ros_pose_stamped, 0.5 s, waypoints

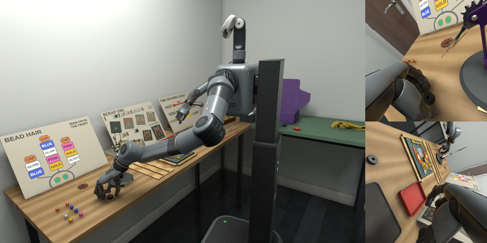R 520 -204 918, 44 1 -90, -8 100 -3, 29, tips 17 15 108, 27 77 109, 6 44 74, -13 40 67. L 431 585 819, 1 0 -100, -75 -67 -1, 37, tips 17 -20 124, 26 -74 125, 6 -74 124, -13 -40 66. Base. Camera -272 1169 1378, 47 -84 -28, -88 -48 -4
right_pose: {position: {x: 0.5199, y: -0.2039, z: 0.9185}, orientation: {x: -0.042, y: 0.974, z: -0.004, w: 0.224}}
right_gripper: {position: 0.0286}
right_thumb: {thumb_x: 0.0170, thumb_y: 0.0154, thumb_z: 0.1080}
right_index: {index_x: 0.0267, index_y: 0.0771, index_z: 0.1092}
right_middle: {middle_x: 0.0056, middle_y: 0.0439, middle_z: 0.0744}
right_ring: {ring_x: -0.0131, ring_y: 0.0402, ring_z: 0.0666}
left_pose: {position: {x: 0.4314, y: 0.5853, z: 0.8191}, orientation: {x: -0.913, y: 0.409, z: -0.005, w: 0.002}}
left_gripper: {position: 0.0374}
left_thumb: {thumb_x: 0.0168, thumb_y: -0.0197, thumb_z: 0.1235}
left_index: {index_x: 0.0260, index_y: -0.0736, index_z: 0.1246}
left_middle: {middle_x: 0.0056, middle_y: -0.0738, middle_z: 0.1245}
left_ring: {ring_x: -0.0131, ring_y: -0.0403, ring_z: 0.0663}
base: {forward: 0.0000, left: 0.0000, turn_left: 0.000}

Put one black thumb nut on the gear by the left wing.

right_pose: {position: {x: 0.5198, y: -0.2039, z: 0.9187}, orientation: {x: -0.042, y: 0.974, z: -0.004, w: 0.224}}
right_gripper: {position: 0.0285}
right_thumb: {thumb_x: 0.0170, thumb_y: 0.0152, thumb_z: 0.1080}
right_index: {index_x: 0.0264, index_y: 0.0772, index_z: 0.1092}
right_middle: {middle_x: 0.0056, middle_y: 0.0432, middle_z: 0.0737}
right_ring: {ring_x: -0.0132, ring_y: 0.0405, ring_z: 0.0664}
left_pose: {position: {x: 0.4317, y: 0.5856, z: 0.8173}, orientation: {x: -0.913, y: 0.409, z: -0.005, w: 0.002}}
left_gripper: {position: 0.0289}
left_thumb: {thumb_x: 0.0168, thumb_y: -0.0270, thumb_z: 0.1235}
left_index: {index_x: 0.0250, index_y: -0.0666, index_z: 0.1246}
left_middle: {middle_x: 0.0056, middle_y: -0.0668, middle_z: 0.1245}
left_ring: {ring_x: -0.0132, ring_y: -0.0403, ring_z: 0.0662}
